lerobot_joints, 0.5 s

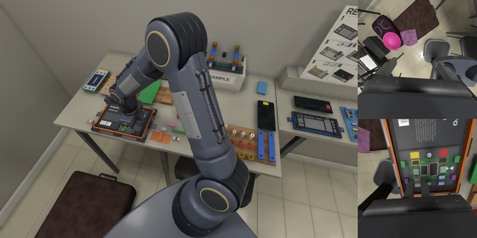R joints -20 42 -13 102 -17 42 -16, 464 -132 26, 0 0 -100, 64 -77 0, 15. L joints 24 -13 5 87 -18 99 -23, 276 406 365, 0 0 -100, 0 -100 0, 110. Torso joints 532. Base. Head -36 56. Camera 30 -41 674, 46 -33 -83, -59 -81 0
{"right_j1.pos": -19.6, "right_j2.pos": 42.3, "right_j3.pos": -12.5, "right_j4.pos": 101.9, "right_j5.pos": -17.0, "right_j6.pos": 41.6, "right_j7.pos": -16.2, "right_grip.pos": 14, "left_j1.pos": 24.3, "left_j2.pos": -13.0, "left_j3.pos": 5.1, "left_j4.pos": 87.2, "left_j5.pos": -17.9, "left_j6.pos": 98.6, "left_j7.pos": -23.0, "left_grip.pos": 100, "t1.pos": 531.6, "forward.pos": 0.0, "left.pos": 0.0, "turn_left.pos": 0.0, "pan.pos": -36.1, "tilt.pos": 55.6}

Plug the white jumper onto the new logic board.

{"right_j1.pos": -20.1, "right_j2.pos": 42.2, "right_j3.pos": -12.9, "right_j4.pos": 102.1, "right_j5.pos": -17.4, "right_j6.pos": 41.4, "right_j7.pos": -15.8, "right_grip.pos": 28, "left_j1.pos": 24.3, "left_j2.pos": -13.1, "left_j3.pos": 5.0, "left_j4.pos": 87.3, "left_j5.pos": -17.9, "left_j6.pos": 98.4, "left_j7.pos": -23.1, "left_grip.pos": 100, "t1.pos": 532.1, "forward.pos": -0.1, "left.pos": 0.0, "turn_left.pos": 0.0, "pan.pos": -36.1, "tilt.pos": 55.6}
